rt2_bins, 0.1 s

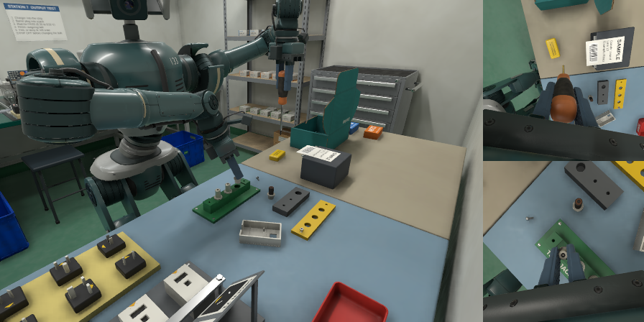R 351 62 74, 21 33 -92, 85 -53 0, 12. L 331 304 270, 0 -1 -100, 94 -34 0, 29. Base. Camera 775 -405 413, -59 68 -43, 76 65 -1

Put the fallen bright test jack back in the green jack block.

0 127 128 126 128 128 128 255 128 128 128 128 128 128 255 128 128 128
